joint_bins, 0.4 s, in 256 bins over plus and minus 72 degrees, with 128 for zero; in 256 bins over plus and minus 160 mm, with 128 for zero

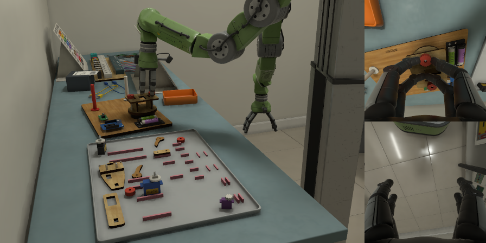R joints 92 -15 28 43 162 66 62, 71 -458 601, 0 0 -100, 99 13 0, 126, tips 18 -74 147, 18 74 147, -18 74 147, -18 -74 147. L joints -29 29 5 75 126 133 81, 550 -40 923, 10 3 -99, -23 97 1, 17, tips 19 17 146, 18 -16 146, -18 -5 142, -18 5 142. Torso joints 786. Base. Camera 314 1284 1314, 8 -93 -36, -100 -7 -3

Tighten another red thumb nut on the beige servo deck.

128 128 128 128 128 128 128 255 128 128 128 128 128 128 128 128 128 128 128 128 129 126 132 127 135 124 80 5 128 131 130 128 124 132 128 123 131 128 132 131 128 128 128 128
